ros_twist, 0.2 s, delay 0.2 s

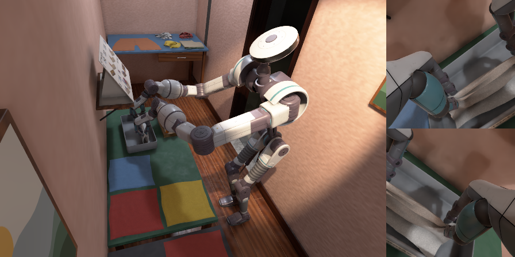R 781 -392 86, 0 2 -100, 99 15 1, 3, tips 21 41 153, 30 63 155, 6 65 153. L 772 -204 90, 1 0 -100, -100 4 -1, 1, tips 22 -38 154, 30 -60 154, 6 -59 153. Base. Camera 861 1038 1110, -27 -74 -62, -96 29 7

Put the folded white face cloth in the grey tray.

right_twist: {linear: {x: 0.070, y: 0.001, z: -0.064}, angular: {x: 0.00, y: 0.00, z: 0.00}}
right_gripper: {position: 0.000}
right_thumb: {thumb_x: 0.000, thumb_y: 0.000, thumb_z: 0.000}
right_index: {index_x: 0.000, index_y: 0.000, index_z: 0.000}
right_middle: {middle_x: 0.000, middle_y: 0.000, middle_z: 0.000}
left_twist: {linear: {x: 0.069, y: 0.001, z: -0.060}, angular: {x: 0.00, y: 0.00, z: 0.00}}
left_gripper: {position: 0.000}
left_thumb: {thumb_x: 0.000, thumb_y: 0.000, thumb_z: 0.000}
left_index: {index_x: 0.000, index_y: 0.000, index_z: 0.000}
left_middle: {middle_x: 0.000, middle_y: 0.000, middle_z: 0.000}
cmd_vel: {linear: {x: 0.000, y: 0.000}, angular: {z: 0.00}}
